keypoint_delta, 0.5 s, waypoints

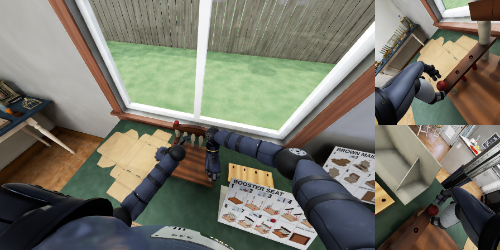R 140 689 260, 0 100 0, 3 0 -100, 37, tips 15 21 125, 24 73 125, 7 73 125, -10 40 66, -21 39 60. L -122 690 336, 0 100 0, 84 0 -55, 37, tips 15 -21 125, 24 -73 125, 6 -73 125, -10 -40 66, -22 -39 59. Base. Head 14 49. Camera 877, 0 76 65, 100 0 0

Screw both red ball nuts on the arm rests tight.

R500510500495500503506500495t500500500i500500501m500500500r500500500l500500500 L501510500506499502493499498t501500499i500500501m500500500r500500500l500500499 B500500500 E500500
